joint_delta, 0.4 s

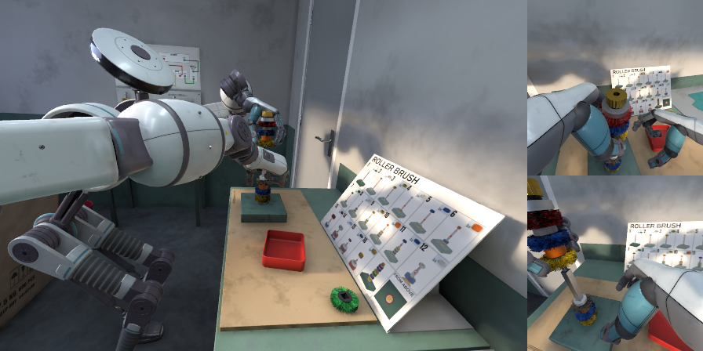R joints -6 105 49 139 77 -42 83, 588 -165 988, 0 57 -82, 100 0 -1, 57, tips 21 4 153, 21 108 155, 8 55 93. L joints 135 42 -71 132 72 -77 105, 590 -63 1104, 0 -55 -84, -100 1 0, 47, tips 21 -24 153, 30 -91 154, 6 -92 154. Torso joints 285. Base. Camera 494 -872 1262, 11 94 -33, 99 -10 5

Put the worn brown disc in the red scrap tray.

R459560514515410517618488t500509500i500493500m500500500 L516515518491535496478485t503463489i499523494m500513497 T498 B500500500
